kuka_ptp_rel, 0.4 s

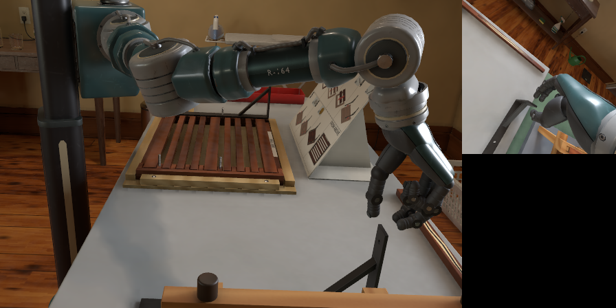R joints 103 92 -81 48 83 -87 -26, 309 -752 177, -28 10 -96, 90 -34 -29, 25, tips 15 27 124, 24 67 125, 6 67 125, -10 40 66, -22 39 60. Torso joints 614. Base. Camera -87 -1160 464, 34 86 -38, 93 -35 5

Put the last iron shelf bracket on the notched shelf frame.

PTP_REL {A1 -5.18, A2 2.00, A3 -5.45, A4 2.32, A5 7.25, A6 7.69, A7 0.66}
GRIP(23.9)
SET_middle({middle_x -0.5, middle_y -1.5, middle_z -0.1})
